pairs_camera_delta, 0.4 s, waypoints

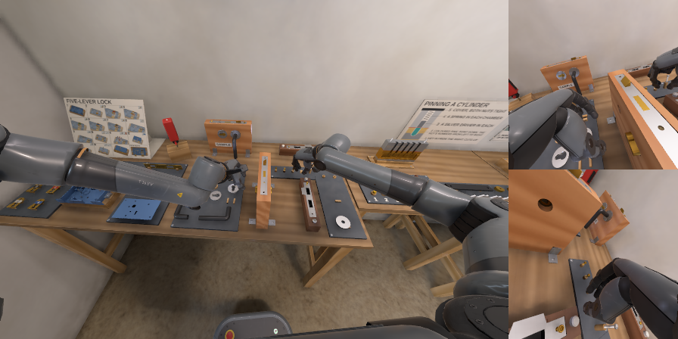R 208 1 757, 11 63 77, -66 -54 53, 16, tips 17 31 124, 25 63 125, 6 63 125, -13 40 66. L -47 41 639, 38 60 71, 14 72 -68, 25, tips 16 -18 123, 26 -75 125, 6 -44 74, -13 -40 67. Base. Camera 613, 0 -70 -71

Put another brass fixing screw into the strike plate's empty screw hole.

R: position x=-22 y=-29 z=+45 rotation rx=+2.5 ry=+13.3 rz=+7.7 grip=-1 thumb thumb_x=+0 thumb_y=+0 thumb_z=+0 index index_x=+0 index_y=+0 index_z=+0 middle middle_x=+0 middle_y=+0 middle_z=+0 ring ring_x=+0 ring_y=+0 ring_z=+0 | L: position x=+0 y=+0 z=+0 grip=+1 thumb thumb_x=+0 thumb_y=+0 thumb_z=+0 index index_x=+0 index_y=+0 index_z=+0 middle middle_x=+0 middle_y=+0 middle_z=+0 ring ring_x=+0 ring_y=+0 ring_z=+0 | base forward=+0 left=+0 turn_left=+0.0
